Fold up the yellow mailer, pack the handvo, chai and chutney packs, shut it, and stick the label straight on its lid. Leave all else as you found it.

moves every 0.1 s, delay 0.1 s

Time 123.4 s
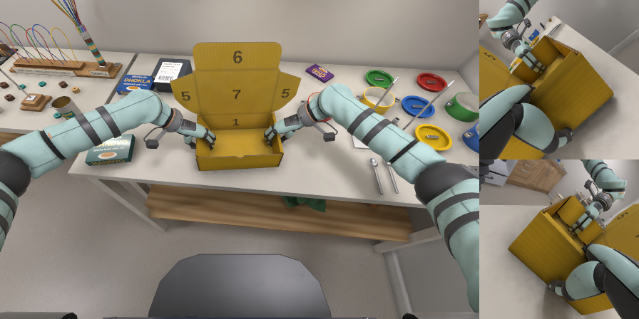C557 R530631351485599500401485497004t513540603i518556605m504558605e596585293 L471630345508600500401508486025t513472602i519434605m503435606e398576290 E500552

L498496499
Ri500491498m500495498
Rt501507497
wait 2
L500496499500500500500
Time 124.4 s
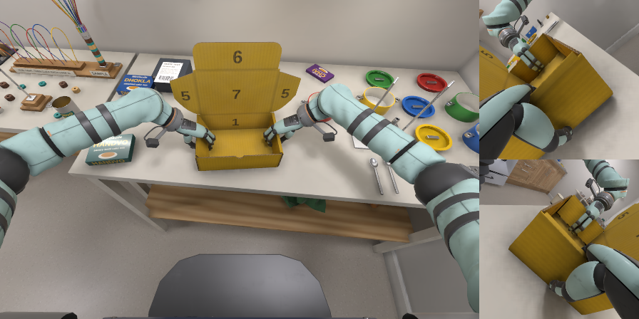C557 R530631351486599500401486497004t512540602i518556605m504558604e596585293 L471630345498600499401498485022t513470602i519435605m504436605e400572293 E500552

L499498499501501492500
L498497499502501489500
L498497499502500490500
L499497499501500493500
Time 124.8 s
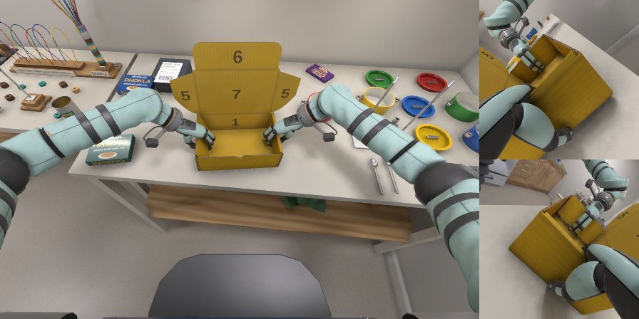C557 R530631351486599500401486497004t512540602i518556605m504558604e596585293 L471630345505600500401505486022t513470602i519435605m504436605e398575290 E500552

L499496499501500495500
hold
hold
L500497501500500501500
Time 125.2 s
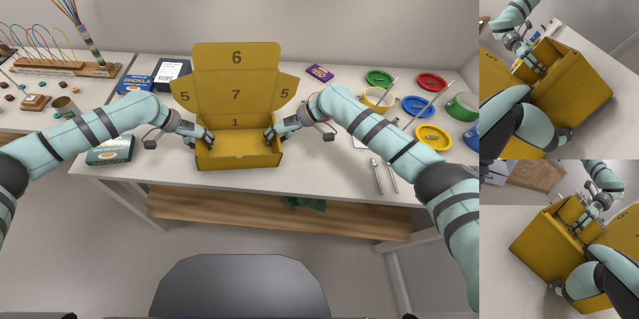C557 R530631351486599500401486497005t512540602i518557605m504558604e596585293 L471630345506600500401506486023t513471602i519435605m504436606e398575290 E500552

L500499501499501507500
L501499500499501510500
L501500500499500511500t502482493i498522494m500510496
L501500500499500512500i498520494m500509496
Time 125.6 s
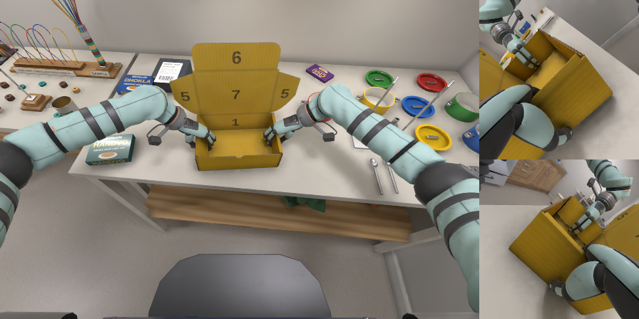C557 R530631351486599500401486497004t512540602i518556605m503558604e596585293 L471630346491600498401491486021t513471603i518437605m504437605e402571295 E500552

L500501500499500512500t502480492
L499501500499500508500t503478490m500507497
hold
hold
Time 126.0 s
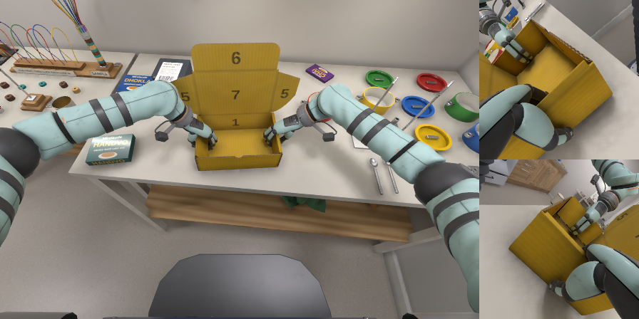C557 R530631351486599500401486497004t512540602i518556605m503558604e596585293 L471630346481598496403481487020t513470603i517438603m504439604e405569298 E500552

hold
Rt501506498
hold
Lt503480491i500517497
hold
L498500500501500502500t502483493i500515498m500505498
L497500500502501495500t501490496i500510499m500502499
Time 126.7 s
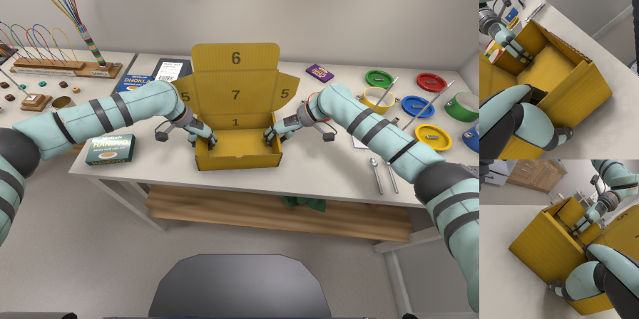C557 R530631351486599500401486497005t512539603i518556605m503557604e596585293 L471630346482598496403481487019t513470603i518438603m504439604e405569298 E500552

L497500501502501488500t500495498i499507500m500501499
L496500501502501484500t500498499i499505500m500500499
L496499500503500482500t500499500i500503501
L496501499503500482500t500501500i500503500m500501499
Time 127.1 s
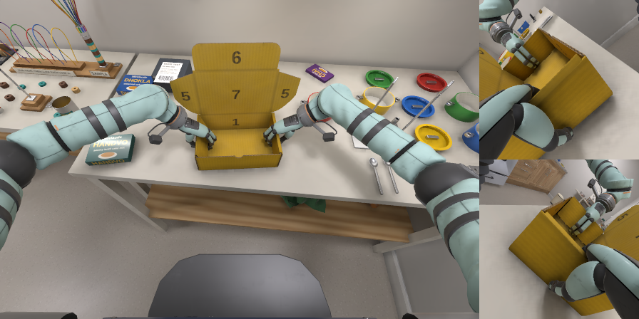C557 R530631351486599500401486497005t512539603i518556605m503557604e596585293 L471630346501600498401501488022t513471603i518436605m504436604e400575291 E500552

L496502500503500483500i500504500m500501500
L496504500502500487500t500499500i500504499m500502499
L496506500502499492500t500498500m500502499
L496506500501499496500i499505499
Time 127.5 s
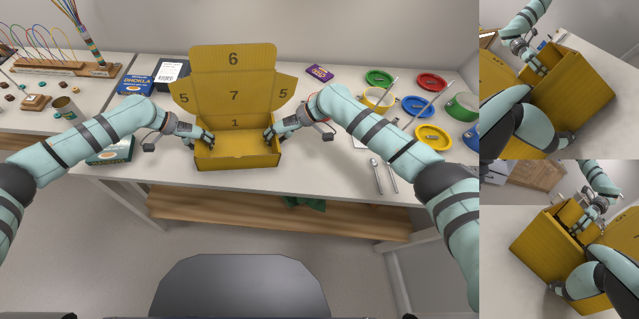C557 R529631351487599500401487497005t512539603i518556605m503558604e596585293 L471632347519598501403519488032t513476604i518432605m504432605e399581287 E500552

L496505499500500498500m500502499
L496501499500500501500i499505500
L497497500499499505500
L500494500499500509500
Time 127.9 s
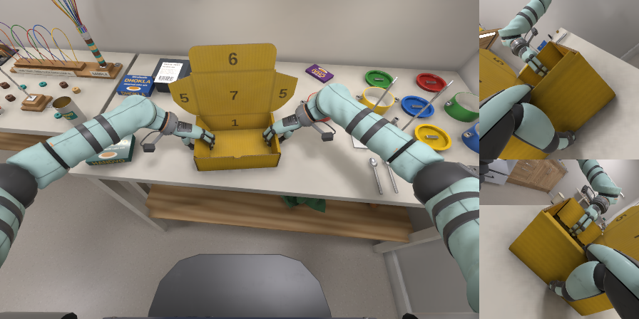C557 R529631352487599500401487497005t512539603i518556605m503558604e596585294 L471632347515599501402515488031t513475604i518432605m504432605e399579289 E500552

L501492500499500511500e503482512
L502493499499500511500e505482512
Ri499491497 L502496500499500510500m500502500
L501498500500500506500t500498499i500505499m500503500
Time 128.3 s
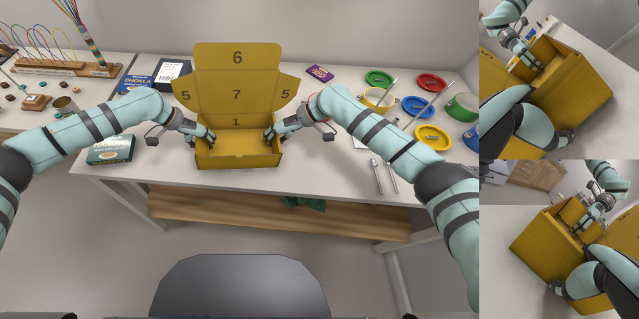C557 R530631352486599500401486497005t513540603i518556605m503558604e596585293 L471630347498600499401498488028t513474604i518433605m504433605e401572294 E500552

hold
hold
L499498499500500497500t501495499i500506500m500503500
L498498499500500494500t502485495i500513498m500507499
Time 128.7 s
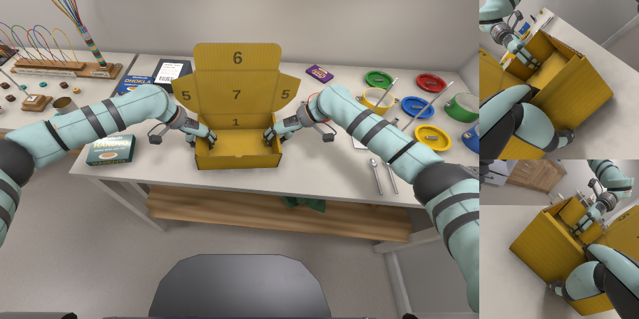C557 R530631352486599500401486497005t512540603i518556604m503558604e596585293 L471630347495600499401495488027t513473603i518434605m504434605e401572294 E500552

L497498499501500492500t503475489i499521495m500511497
L497498499501500492500t503474488i499522494m500511497
L497498499501500492500t503475488i499522494m500512497
L497497500501499491500
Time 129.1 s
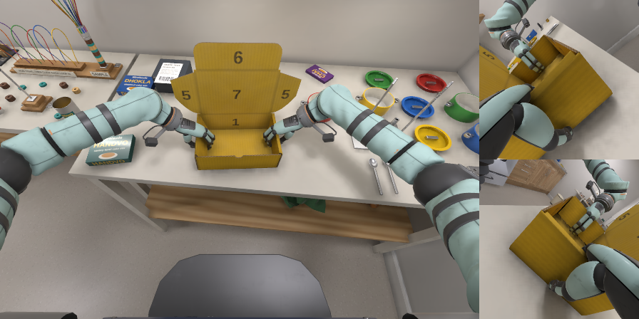C557 R529631351485599500401485497005t512540603i518557605m503558604e596585293 L470630346505600499401505488021t513470602i518437605m503437605e399575291 E500552

L497496500t504474487
L497496499501500495500
hold
hold
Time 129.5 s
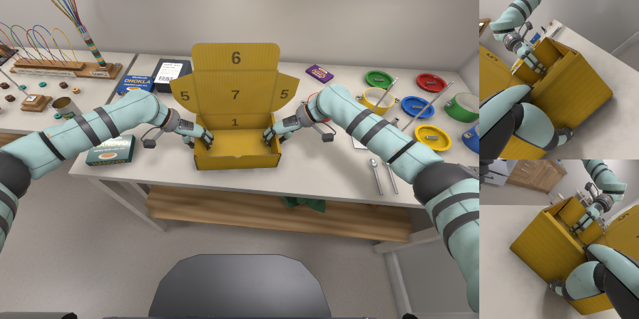C557 R529631351486599500401486497005t512540602i518557605m503558604e596585293 L470631346507600500401507488020t513471603i518438605m503438606e399575290 E500552

hold
L499498501501500492500t502480492i499516496m500508497
L499501501501500490500t502484494i499512497m500506497
L499503501502500490500t501487495i500510497m500505497
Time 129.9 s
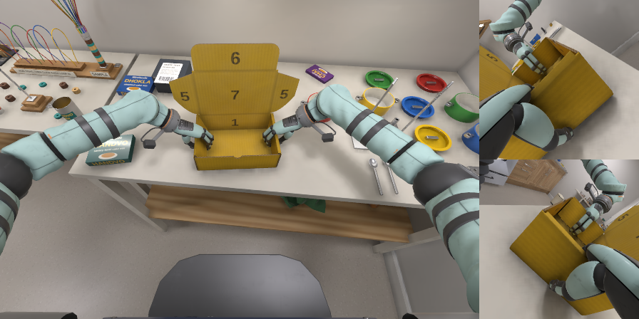C557 R529631351486599500401486497005t512540602i517557604m503558604e596585293 L470632347510599500401510488022t513472603i517438605m503437606e399577290 E500552

L498504500502500491500t501489496i500508498m500504498
L498505499501499492500t501490497i500508498
L498506499t501491498i499507499m500504498
L497507499m500503499
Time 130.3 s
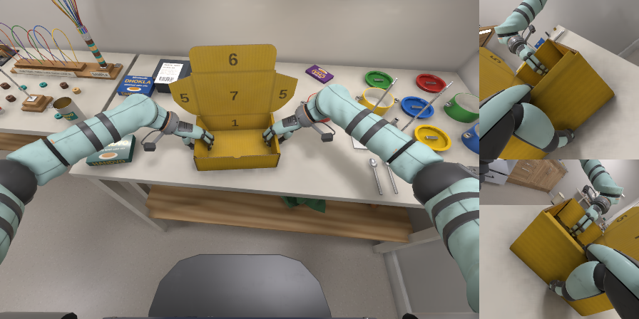C557 R529632352487599500401487497005t512540603i517557604m503558604e595585294 L471633347515599501402515488024t513474603i518437605m503437606e399579289 E500552

Lt501491498
Li500507499
Li500506499
Lt501492498
hold
L497506499t501489497i499508498m500504498
L497504499t502478492i499515496m500508497
L497502499t504471486i499521493m500511496
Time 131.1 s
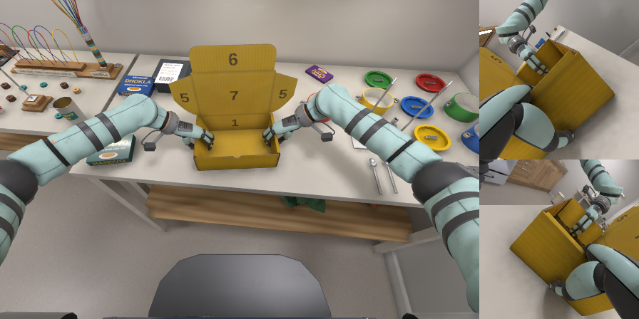C557 R529632352487599500401487497005t512540603i517557604m503558604e595585294 L471633348515599501402515488024t513474603i518437605m503437605e399579289 E500552

L497501499500500496500t504470486
L498500499500500497500i499520494
L498499499
L498497499501500496500m501509496
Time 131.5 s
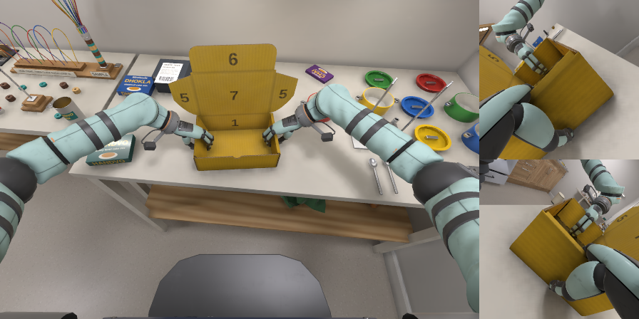C557 R529631352487599500401487497005t512540603i517557604m503558604e596585294 L471633347512599500401512489020t513472603i517439605m503439605e400578290 E500552

L498496499501499498500
L498496500500499499500
L499495500500500499500
L499494499500500500500
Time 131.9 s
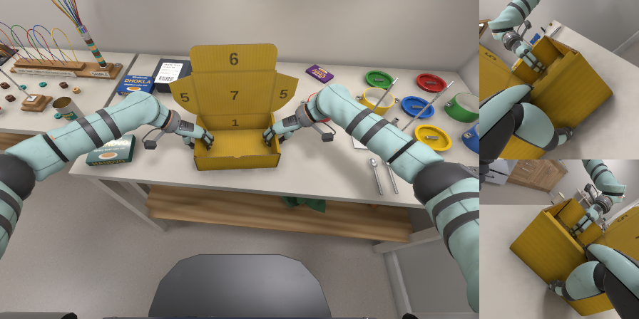C557 R529631351487599500401487497005t512540603i517557604m503558604e596585293 L470632347508600500401508488019t513470603i517439605m504438605e400576290 E500552

L499495499500500501500
L499496499500499501500
L499496499t503475487i500521493m500511496
Rt500505498m501495499
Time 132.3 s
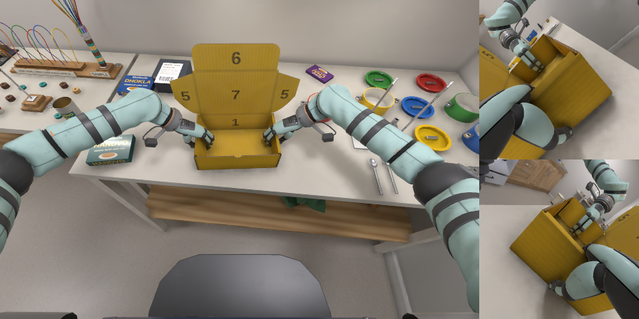C557 R529632351486599500401486497005t512540603i517557604m503558604e596585293 L470631347504600500401504488019t513469603i517439605m504437605e400575291 E500552

hold
hold
L499498500501501491500t502481492i499515496m500508498
L499498501502501483500t502488495i500511497m500505498
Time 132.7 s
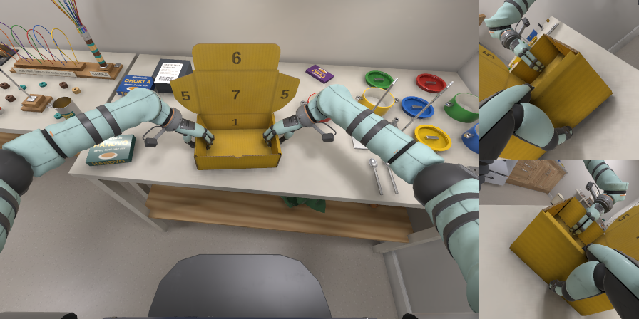C557 R529631351486599500401486497005t512540603i517557604m504558605e596585293 L470631347508600500401507489019t513470603i518439605m504438605e399576290 E500552

L497497501502500479500t501490497i500508498m500503498
L495497501502500479500t501490497i500506498m500503498
L496502499502500485500t501492498i499502500m500501500
L499506499t500495499
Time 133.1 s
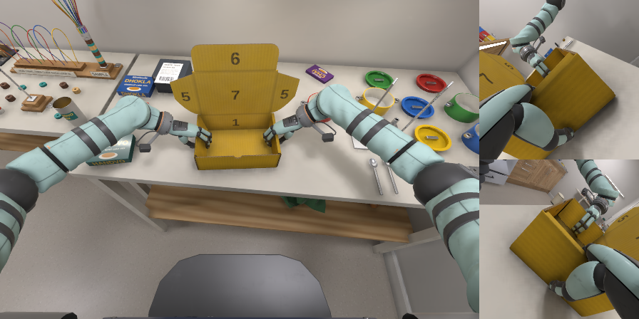C557 R530631352486599500401486497005t512539603i517556604m504557605e596585293 L470631348529596502405529490021t513472603i518439605m504438605e399582286 E500552

L500505500500499500500t500496499i500503500m500501500
L501506500500500505500t500497499i500503499
L502507500499500507500i500502499
L503508500499500509500e503492509
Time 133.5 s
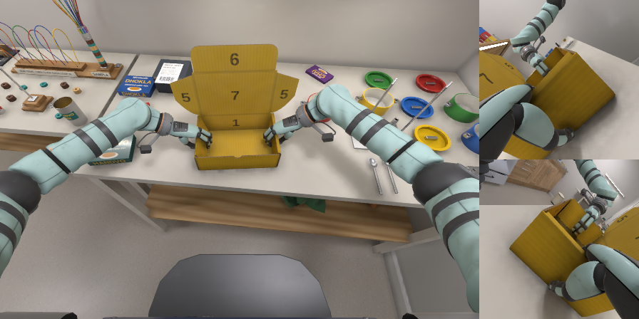C557 R530632352487599500401487497005t512539603i517556604m504557605e596585294 L471632348526597502404526489021t513472603i518439605m504437605e400583287 E500552

L504510500499500510500i500502500m500502500e504492510
L505510500499500509500
L504510499499500506500t500499500
hold
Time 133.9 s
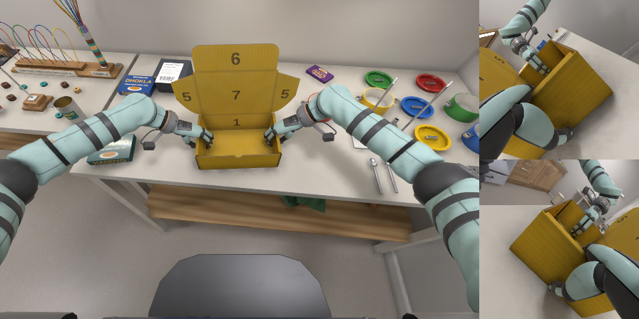C557 R530631352486599500401486497005t512538603i517555604m504556604e596585294 L471632349516599502402516489019t513471603i518440605m504439605e400579290 E500552

Rt502507497m500497499 Lt500499500
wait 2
L503506499t501491497i499506499m500503499
L502505499t502480492i499514496m500507498
L502504499t504473486i499519494m500510497
L502503499
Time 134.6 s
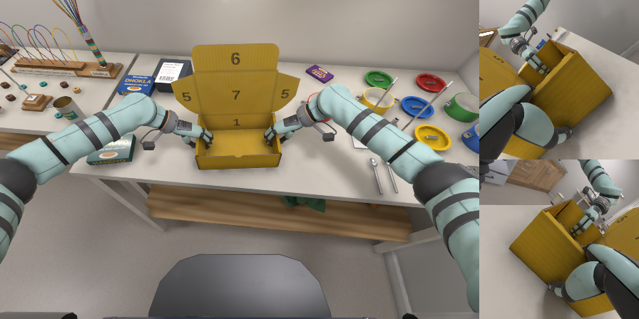C557 R530631352486599500401486497005t512538603i517555604m504556604e596585294 L470632348516599501402516489011t513467602i517445604m504443604e400579290 E500552

L502502499t504473486i500517494m500508497
L502501499t504473486i500511496m500505499
L502500499t504473485i500512496m500505499
L502500499500500501500t504472484i499513495m500506498
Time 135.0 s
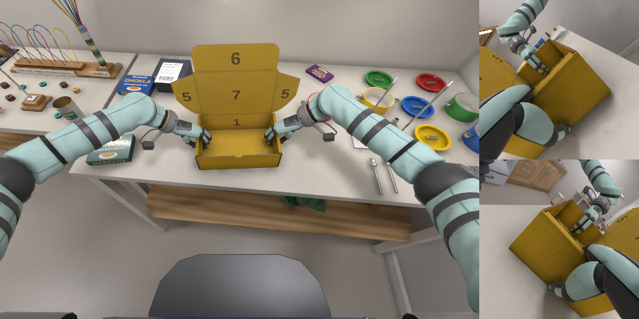C557 R530631352486599500401486497005t512538603i517555604m504556604e596585293 L470632348514599501402514489004t513465603i517449604m503447603e399578289 E500552

hold
Li500514494
hold
L502500500
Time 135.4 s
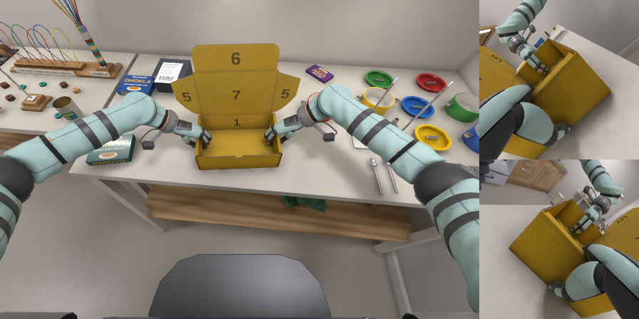C557 R530631352486599500401486497005t512538603i517555604m504556604e596585293 L470632348514599501402514489004t513465603i519449604m503447603e399578289 E500552

hold
L502500499
Lt503475486i498512495
L501503499500500497500t503479490i498509497m501504499
L500507499500500495500t502482492i499507498m501503499
L500510499500500495500t502484492i500505498m500502499
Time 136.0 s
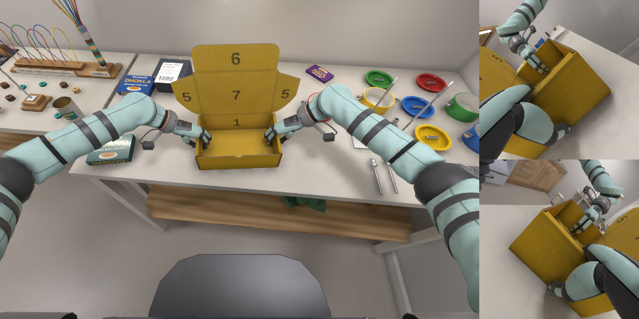C557 R530631352486599500401486497005t512538603i517555604m504556604e596585293 L470632348516599502402517489005t513465603i517449604m504448603e399579289 E500552

L499514499t502485494i500506498m500501500
L499516499500501498500t502485494i500505498
L499518499500501498500t501486495i500504499
L499518499t501487495
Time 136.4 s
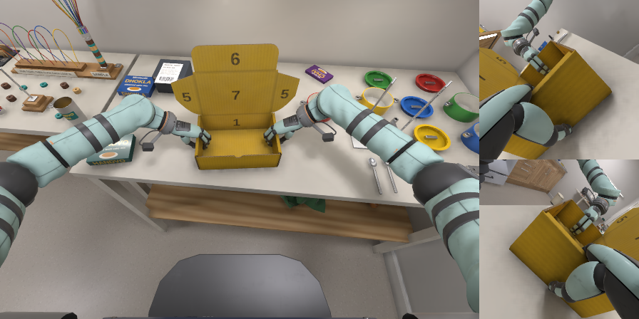C557 R530632353486599500401486497005t512538603i517555604m504556604e595585295 L470633349519598502402519489006t513467603i518450604m504448604e399580289 E500552

R502503500500499500500 Li499503499
hold
Lm499500500
Lt501488496i500503499
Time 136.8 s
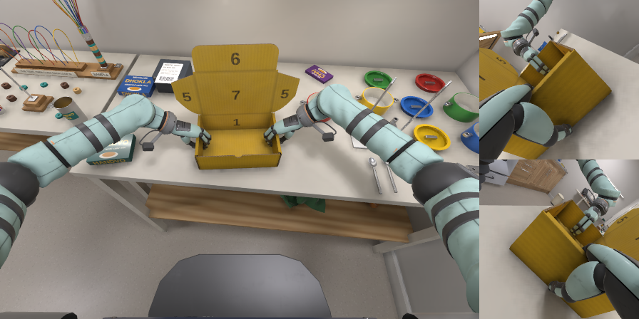C557 R530631353486599500401486497005t512538603i517555604m504556604e595585295 L470633349519598502402519489006t513467603i517449604m503447604e400580290 E500552

hold
Rt502506498i500494498m500498499 L499516499499500499500t501491497i500502499
R501502501500501500500t501502500i500498500m500499500 L500509499499500502500t500497499i500501500
R500502501500503500500t500499500i500501500m500501500 L501502499499501505500t500501500i500499500m501500500
R500501500t500499500i500501500m500501500 L501501499t500502500i500499500m500499500
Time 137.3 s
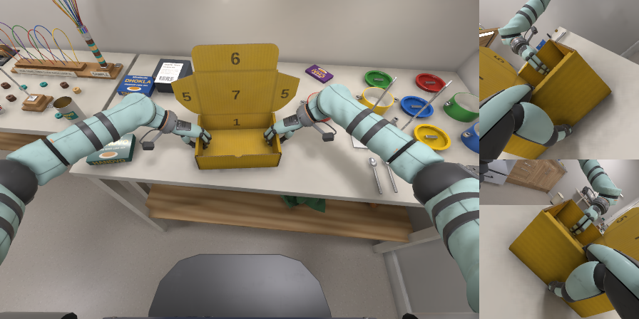C557 R530631352486599500401486499006t513537603i517556604m504557605e596585294 L470632348514599501402514489007t513467603i517448604m503447604e400578290 E500552

R501499499t499498500i500502500m500502500 L501500499500500500500t500502500i500499500m500498500
R501488499t500498500i500503500m500503500 L501489499t500502500i500498500m500497500
R501476499t500492500i500507500m500506500 L501477499t500508500i500494500m500494500
R500470498500500498500t500484501i500508501m500507501 L501469498500500502500t500511501i500491501m500493501
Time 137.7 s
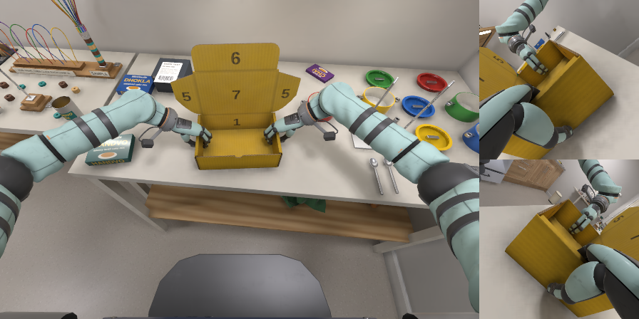C557 R530626351486599500401486499013t512534603i517560604m504560605e598583292 L470627347514599501402514489014t513471603i517445604m503444604e398576289 E500552

R500470498500500496500i500505501m499504501 L501468497500500504500t500511501i500493501m500495501
R499470498500500491500t500489501i500501501m499500501 L501469498499500509500i500497501m500498501
R498472498500500486500i500498500m499497500 L500471499498500514500
R502478498499500484500i500497500m500496500 L496478498498500516500t500502500e506469515
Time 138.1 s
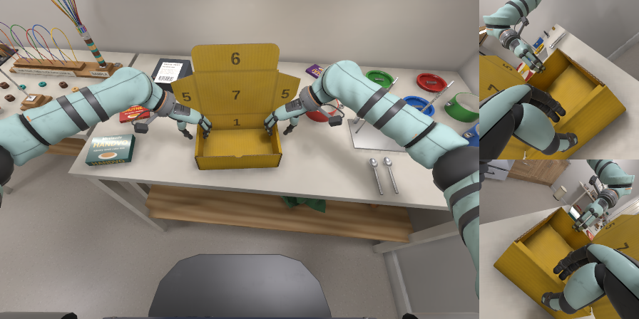C557 R530614351500600501400500500031t512519605i517564605m503563606e600573298 L470614347500600500401500489030t513481604i517439605m503439605e397564294 E500552

R506486497499500485500i500497500 L491488496498500515500e505475511
R505497497500500491500m500499500 L493499497499500509500
R502506498 L497507498
R500509499 L500510498
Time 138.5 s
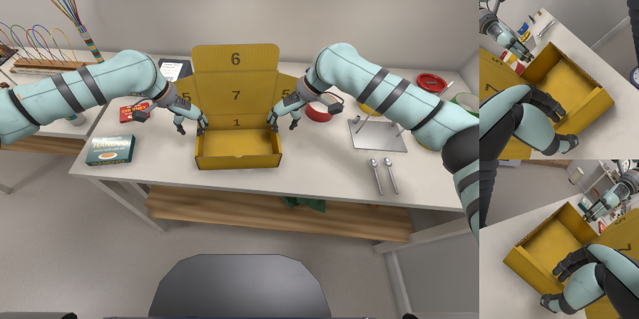C557 R532612350514599500401514500030t512519605i517561605m503561606e599568300 L467613346486599498402486489030t513482604i517439605m503440605e398558296 E500552

R500509499t501499500 L500510499
R500511499 L499513499
R501514500 L499516499
R502513500m500504503 Li501498501m501495504
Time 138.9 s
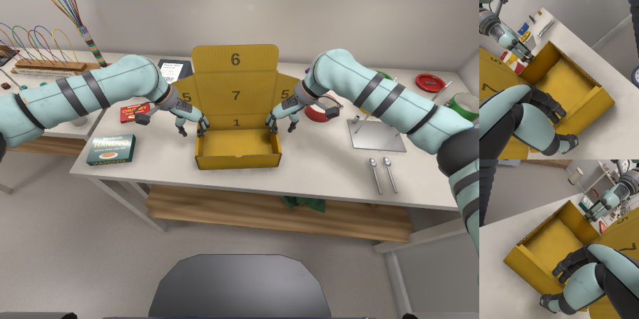C557 R531614352512599501401512500028t513518605i517561605m503557602e598570301 L468615348488599499401488488027t513482604i517442604m503443602e399560298 E500552

Rm500506504 Li501496501
Ri501500500m501507505 L496514500
Rm501509506 Li501495501m501492505
Li500497501
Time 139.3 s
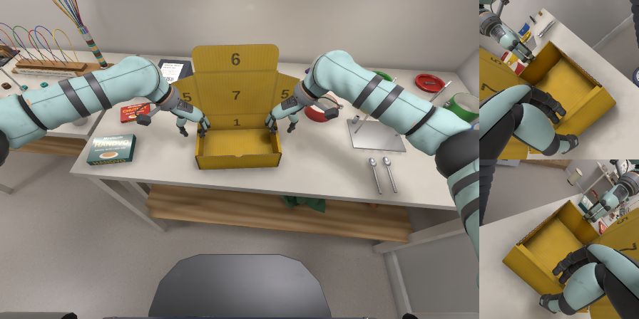C557 R531614352512599501401512500028t513518605i518561605m504557601e598570301 L468615348488599499401488489028t513482604i518438605m504444600e399561298 E500552

R503511500m500510507 Li499500500m500491507
R503509500m500511507 L496510499t500504500i499498500m500486507
R503497500 L496498499t500509500i500493500m500478507
R503485500m500513507 L495485499t500514500i500487500m501470505
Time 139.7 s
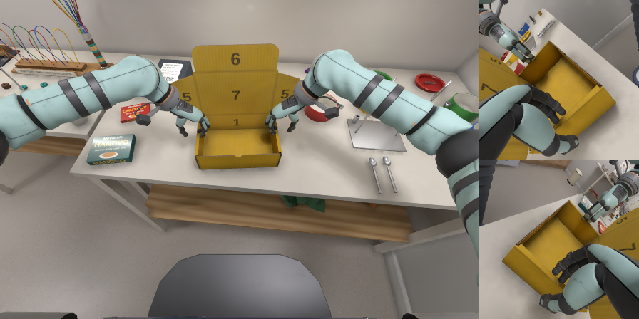C557 R532614352512599501401512500029t513518605i518562605m504557603e598570301 L468614348488599499401488489032t513484604i517437606m504443602e399561298 E500552

R501482500i499499500m500512505 L494478497t500517500i500484500m501465502
R501483499m500502500 L491476493t500517500i500483499m500475497
R501486498m500494497 L485480491500494500500t500519497i500483497m499488497
R502488498m500492496 L481486493501487500500t500518494i500483494m499493495
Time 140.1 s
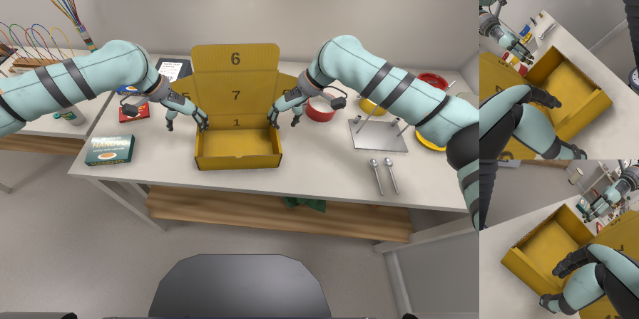C557 R532607350514599500401514500034t513518605i518561605m504568609e599565300 L464606345487599498402486487079t513503605i518417605m504406605e395555294 E500552

R503490498 L478492496501483499500t500518492i500483491m499491492
R506492498500501500500 L477496498501482499500t500514492i500487492m500491493
R508493498502507503500 L476498499501482499500t499509494i500492494m500494495
R509495496503513507500 L476499499501482499500
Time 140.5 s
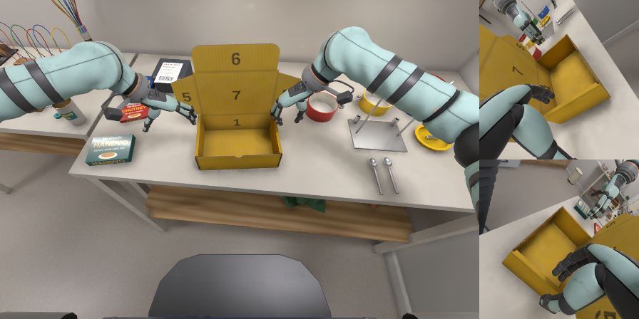C557 R535603350512599501401512504031t513518605i517561605m504561605e603563299 L453603344489599496409488460081t513524596i518398596m503396597e386550285 E500552

R511496494504516508500 L477500498501482499500t500502499
R512497494504517509500 L477500498502483499500
R511497495504516509500 L476501498502483499500t501500500
R510498495504516508500 L476502499501482499500
